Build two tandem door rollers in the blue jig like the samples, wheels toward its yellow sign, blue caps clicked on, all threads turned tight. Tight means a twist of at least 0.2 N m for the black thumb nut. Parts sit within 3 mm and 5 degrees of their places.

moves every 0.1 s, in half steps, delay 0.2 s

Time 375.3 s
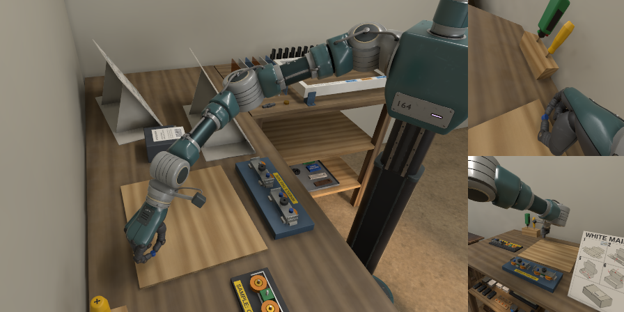C538 R456677385499600500440499420002t518534606i518558608m507544568r490541561l478541555e507607477

R585486606500520498500t501504498m500500497l500500498
R587494608502520498500r500501498
R585498608502520498500
R585500608500520498500m500501499
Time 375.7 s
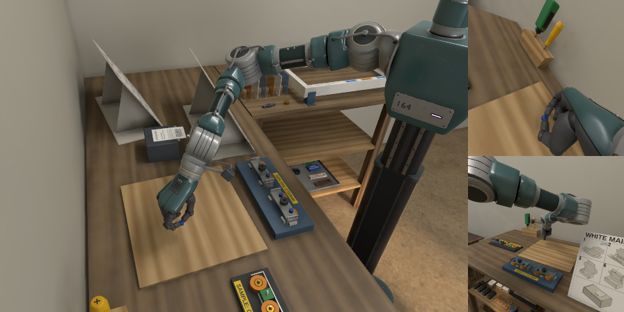C538 R471674404499600500431499428002t518534606i519557608m507544566r490542559l478541553e511599501

R585500608500520498500
R585500608500518500500
R585500608502518500500
R583500608502520498500
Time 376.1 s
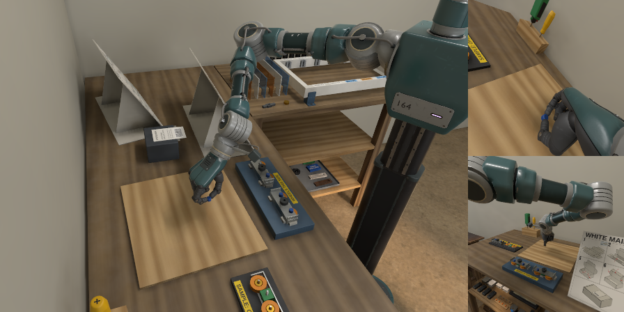C538 R487674426500600500422500438002t518534606i519557608m507545565r490543558l478541553e517586517

R583498606500520498500
R583500606500520498500e533424535
R583500608500520500500
R577498601500520500500
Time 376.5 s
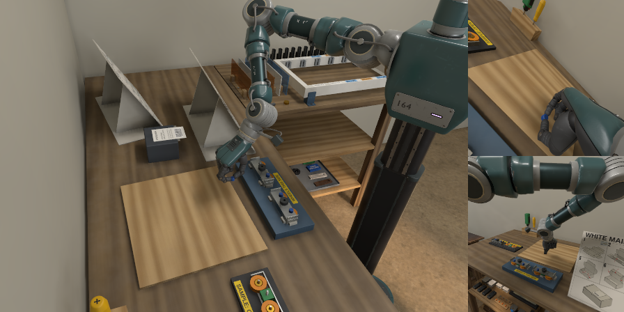C538 R504674448500600500414500448002t518534606i519557608m507545565r490543558l478541553e524570525

R572500593500518500500
R559508576500514500500
R547518558502510498500t500503499l500501499
R527524535502506498500t500502499i501496498l501501500
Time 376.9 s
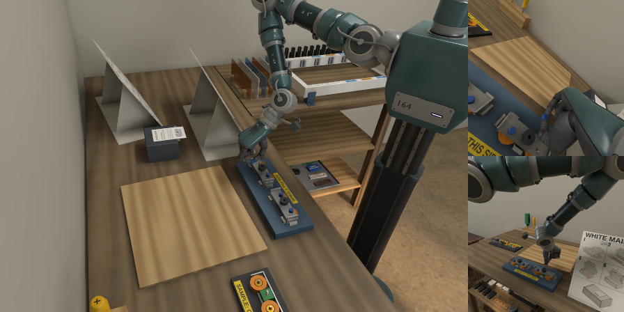C538 R519674468500600500408499460002t518534606i519557608m507545565r490543558l478541553e528561528

R513526515t500501500i501497499m500499501r500499501l501500501
R504518502m500499502
Rt500502499i500497498m500499503r500499502l500499502
hold
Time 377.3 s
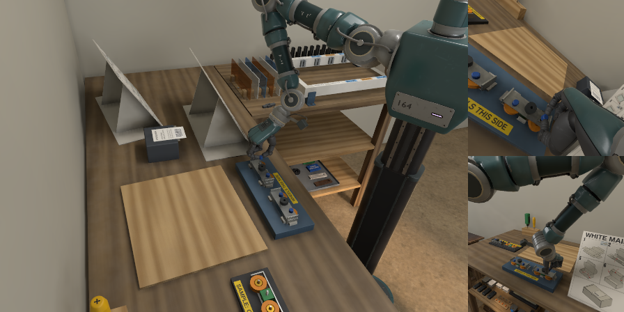C538 R524679475500600500407500464002t518533607i519557608m507544565r490542559l479541553e527564528

hold
hold
hold
R498500496
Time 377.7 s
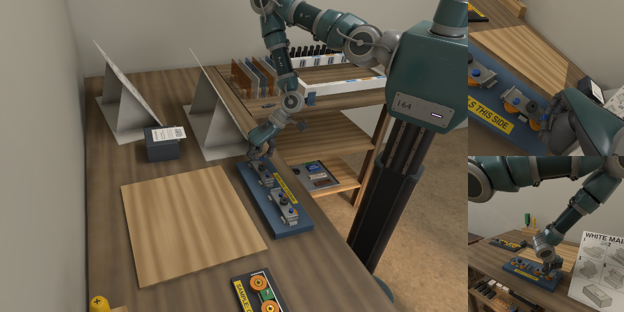C538 R524679475500600500407500464002t518534607i518557608m507544567r490542560l478540555e527564528

R498502496
hold
hold
hold
R502506500
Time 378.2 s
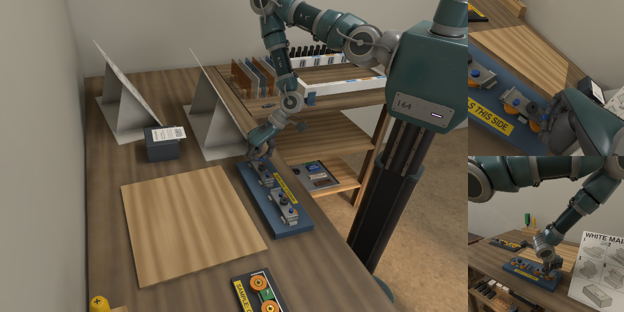C538 R524679475500600500407500464002t518534607i518557608m507544567r490542560l478540555e527564528

R500512502
R500512502
R502510500
R502508498
R502508498
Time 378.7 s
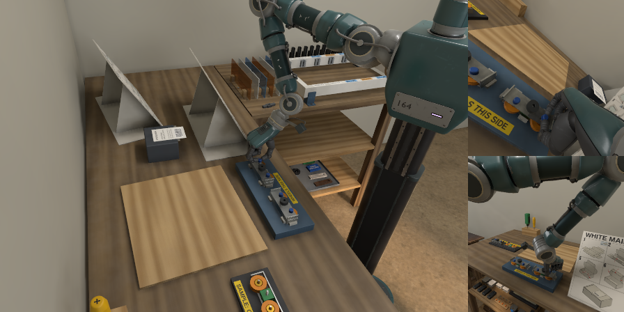C538 R523681475500600500407501464002t518534607i518557608m507544567r490542560l478540555e526566527

hold
R500502500
hold
hold
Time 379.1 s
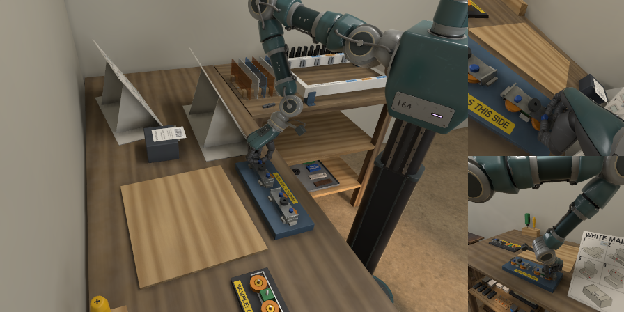C538 R524683475500600500407501464002t518534606i518557608m507544567r490542560l478540555e526567527

Rt500502499i501498499
Rt500501500i500499500
Rt500499500i500501500
Rt500498500
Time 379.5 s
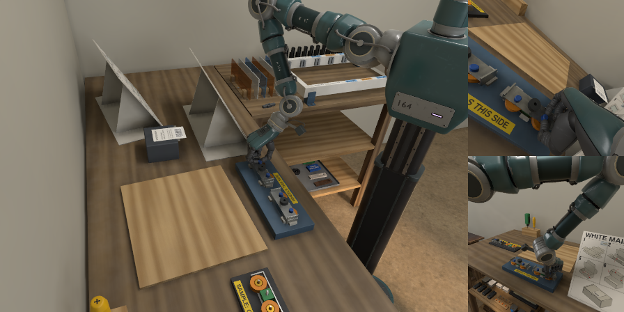C538 R524683475500600500407500464002t518534607i519557608m507544568r490542560l478540555e526567527

R502500498t500498500i500502500
Rt500497500i500503500
Rt500495500i499506500m500500501r500500501l500500501
Rt500497500m500500504r500499503l500499502
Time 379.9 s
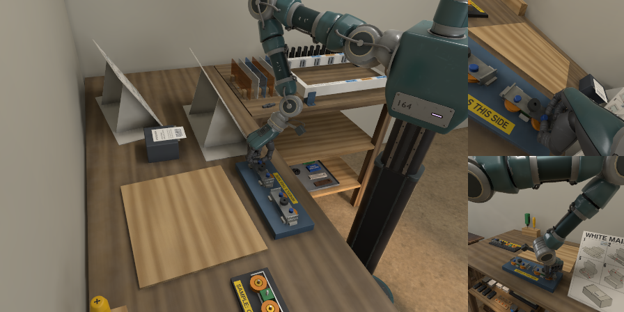C538 R523683475500600500407500464005t518531607i519559608m507544568r490542560l478540555e526567527

Rt499500500m499500505r500498503l500499504
Rm499500505r500498503l501499503
Rr500500502
R502498498r500500502l500500502
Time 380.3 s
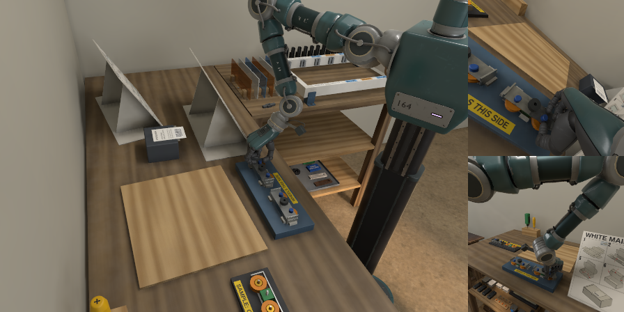C538 R524683475500600500407500464010t518528607i518564608m506543572r490540563l478539557e526567527

R504496496m500500501l500500501
Rr500500502
hold
hold
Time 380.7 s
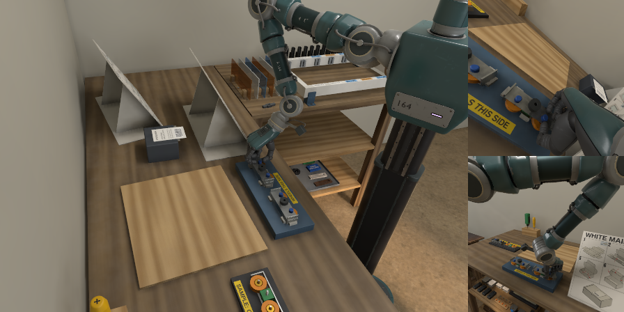C538 R524682475500600500407500464009t517529607i518565608m506543574r491540566l479539559e526567527

R502500498
R502502496
hold
R502500498
hold
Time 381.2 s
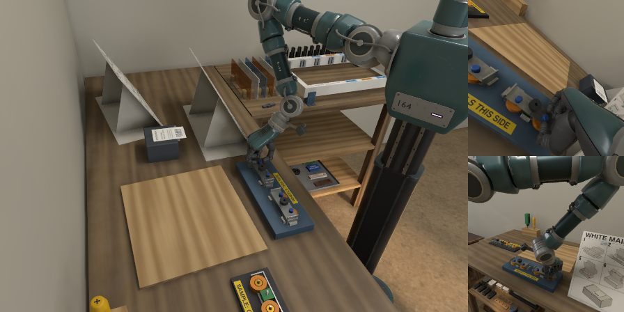C538 R524683474500600500407500464009t517529607i518565608m506543574r491540566l479539559e526568527

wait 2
Rt500503500i500497500
Rt501505500i501495500
Ri501495500
Rt500503500i501495500
Rt500497500i500495500
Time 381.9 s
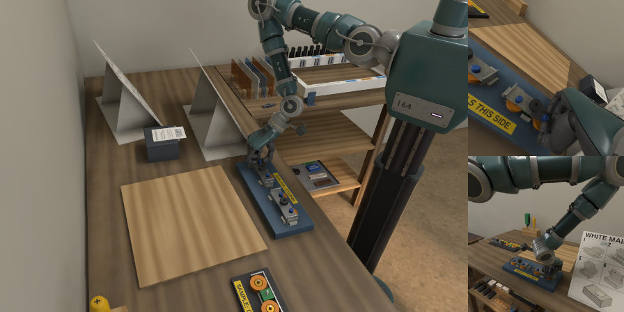C538 R524683475500600500407500464005t518532607i518561608m506543574r491540566l479539559e526568527

Ri500495500
Rt501508495i501491495m500500499r500500498l500500499
Rt502519489i504484488m500500497r500500497l500500497
Rt503526483i505479481l501500497
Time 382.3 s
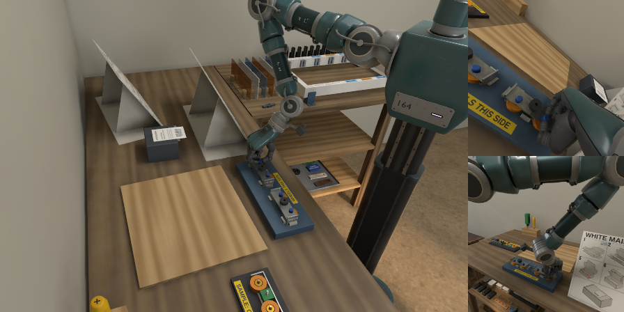C538 R524683474500600500407500464003t518532606i518556608m506543574r491540566l479539559e526568527

Rt503524485m500500497r500500497
Rt503525483i506476480m500500497r500500497l501501498
R502504498i506475480m500500497l501500498
R502508500m500500497r499500497l500500498
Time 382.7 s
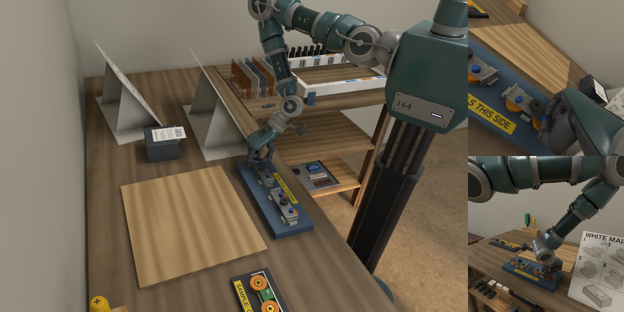C538 R524683475500600500407500464001t519535606i519557608m506543570r491540563l479539556e526568527

R502512500m500500497r499500497l500500498
R502518502
R502522502t502524484m500500497r500501497l500501498
R502524504t502525483m500500497l500501498
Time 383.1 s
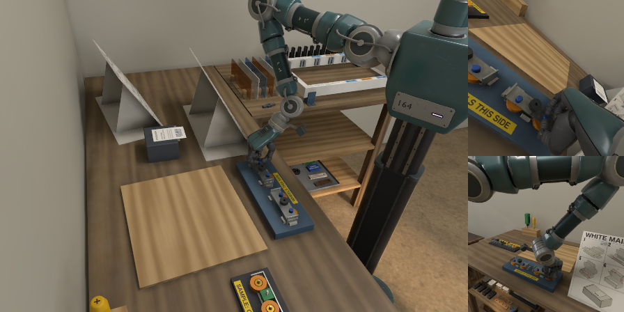C538 R524683475500600500407500463000t519535605i518558608m506543566r490540559l479540553e525568527

R502526504
R502528504
Rt502524485i506475482m500502499r500502499l500501499
hold
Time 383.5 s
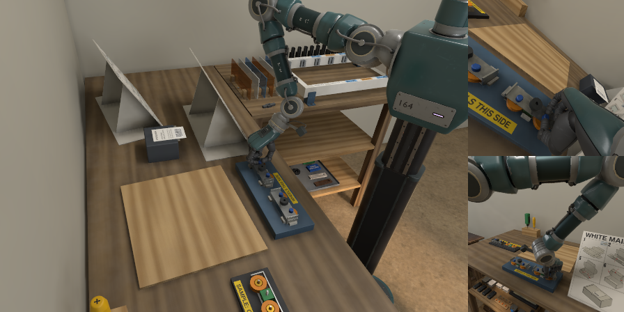C538 R524684475499600499407499463001t519535604i518559607m506543564r490540557l478541552e525569527

hold
R500518502
R500510500
R500506498
R500504498
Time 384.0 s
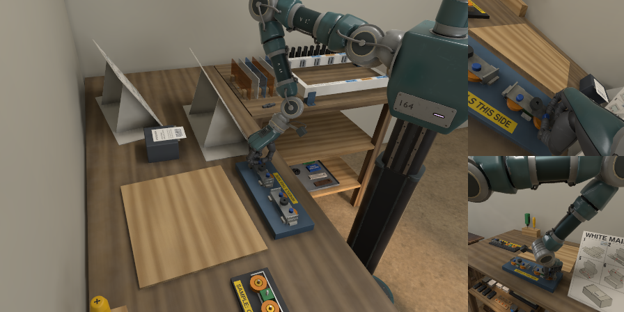C538 R524684475500600500407500463002t519536604i518559607m506545563r490542556l478542551e525568527

R500502498
R502504498
hold
hold
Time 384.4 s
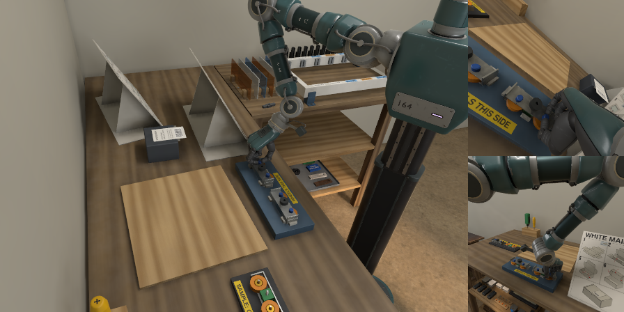C538 R524683475500600500407500464001t519536605i518558608m506545563r490542556l478542551e525568527

Rt503523485i506476483r499501499
R502504498t502519488i505479486m500500499
R502502498t501515492i504483490l500501499
R502498498t500511495i502487493r500501499
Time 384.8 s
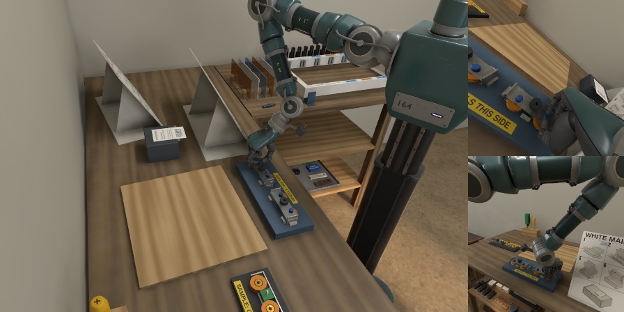C538 R524683475500600500407500463001t519535605i518558608m506545563r490543556l478542551e525568527

R502496498t500507496i502490495
R502494496t499506497i500492496
R504494496t500505497i496494496l500499501
Rt502503498i499495497m500500501r500500501
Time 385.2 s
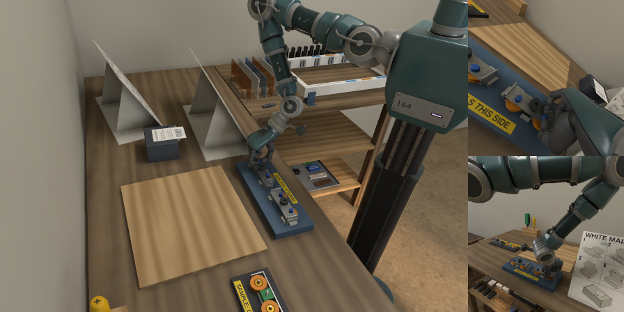C538 R524683474500600500407501464002t517535606i521557609m506545562r490544555l478543550e525568527

Rr500499501l501499501
Ri500495497m500499502r500499502l501500501
Rt500502499i500497498l501500501
Rt499501500i500499500m500500499r500501500l499500500
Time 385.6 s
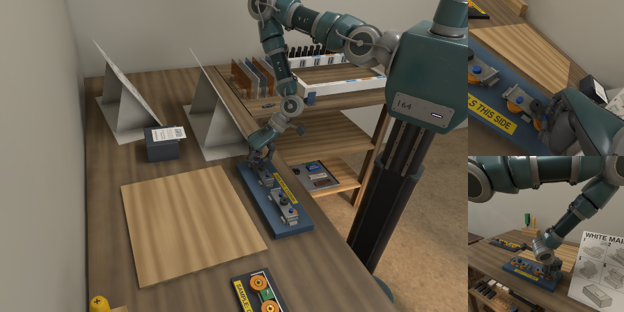C538 R524682474500600500407500464002t519534606i519557609m506545563r490543556l478542551e526567527

Rt499500500i500501500r500501499
Rt499499500i500502500m500501499
Rt500497500i501502500
Rt500496500i500503500
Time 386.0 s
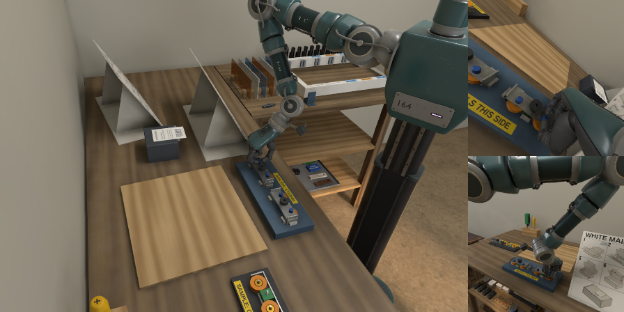C538 R524682474500600500407500464002t518534606i518558609m506545562r490543556l477542551e526567527

Rt500494500i500507499m500499502r500499501l501500501
Ri499507499m500499505r500499502
Ri499505499m500499506r500498503l501499503
Rm500500506r500498507l501498506
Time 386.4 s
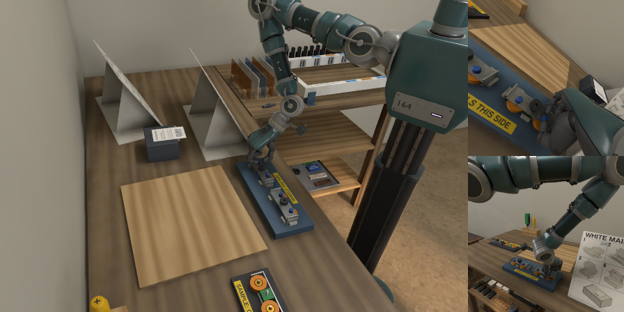C538 R524682474500600500407500464011t518528606i518565608m506544564r490543557l477541552e526567527

R500498498m500500506r500499505l501499503
R500486498i500499500m500500505
R502472498m500499504r500500502l500500502
R502456500r500500502l500500502
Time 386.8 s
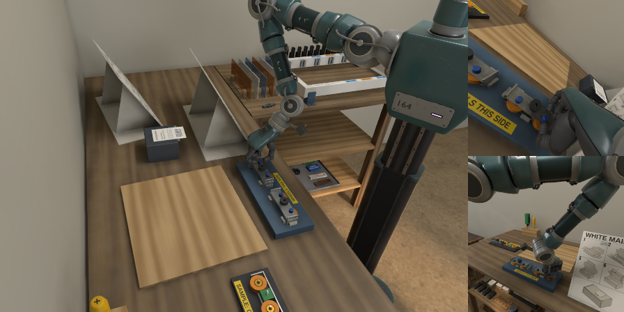C538 R524681474500600500407500464013t518528606i518567608m506544572r490541563l478540556e526566527

R502446498
R502444498r500500502l501500502
R502460498
R500480500r500499501
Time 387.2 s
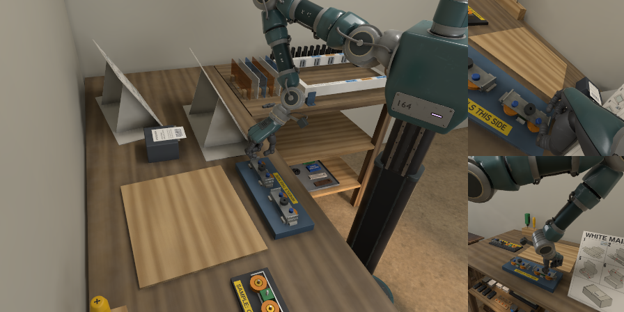C538 R524671474500600501407500464012t518528606i518566608m506543574r490541565l478540558e531556529

Rl500499501
hold
hold
R502496498
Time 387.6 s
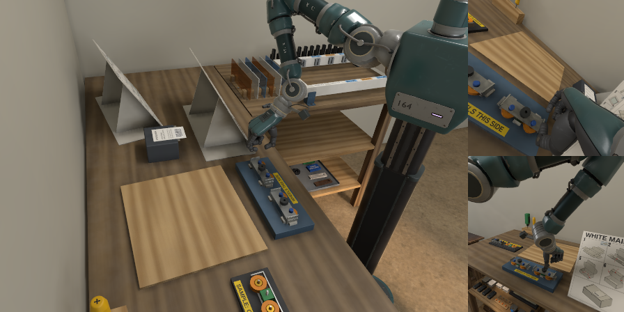C538 R524669475500600500407500464012t518528606i518566608m506543574r490540566l479539559e532553529

R502484498e504486504
R502468498e504468504
R502454500e504452502
R502448498e506444501
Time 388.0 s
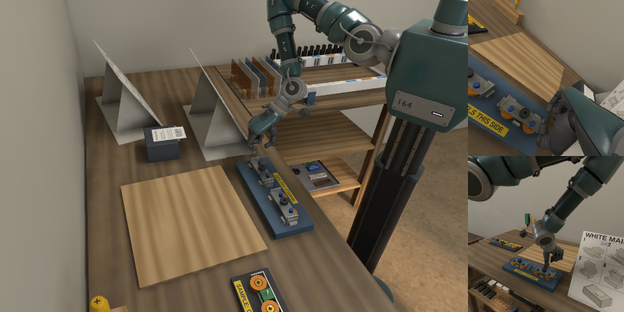C538 R524664475500600500407500464012t518528606i518566608m506543574r490540566l478539560e533550530

R502448498e506446501
R502452498e502452500
R502454498e500454500
R500454498e500452500
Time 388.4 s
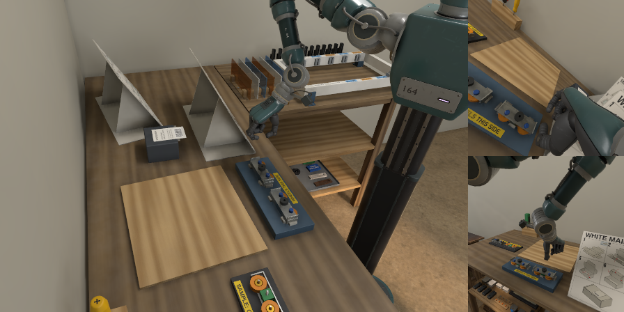C538 R524654475500600500407500464012t518528606i518566608m506543574r490540566l478539560e533540530

R500458498e500456500
R502470498e494470499
hold
hold
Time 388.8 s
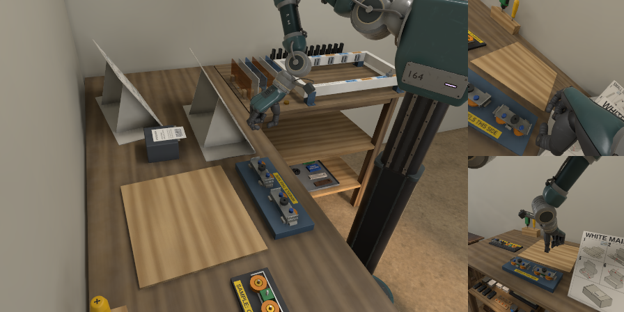C538 R524646474500600500407500463012t518528606i518566608m506543574r490540566l478539560e533531530

hold
hold
hold
R502498498
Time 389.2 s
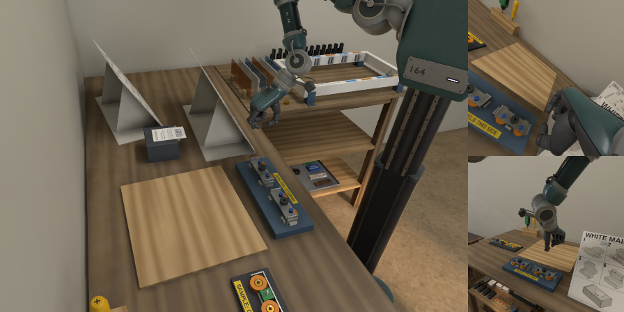C538 R524647475500600500407500464012t518528606i518566608m506543574r490540566l478539560e532531529

hold
hold
hold
hold
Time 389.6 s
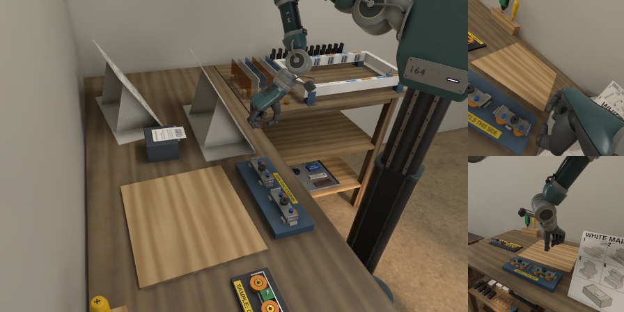C538 R524647474500600500407500464012t518528606i518566608m506543574r490540566l478539560e532531529

hold
hold
hold
hold
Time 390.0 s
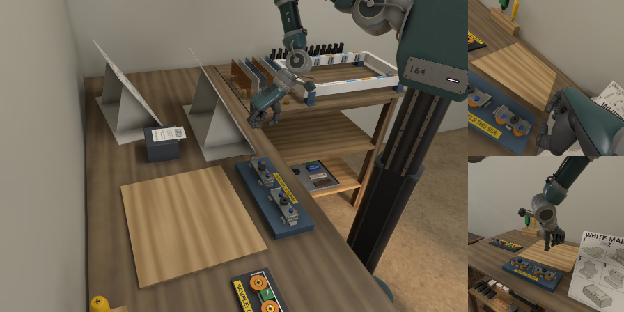C538 R524647474500600500407500464012t518528606i518566608m506543574r490540566l478539560e532531529

done
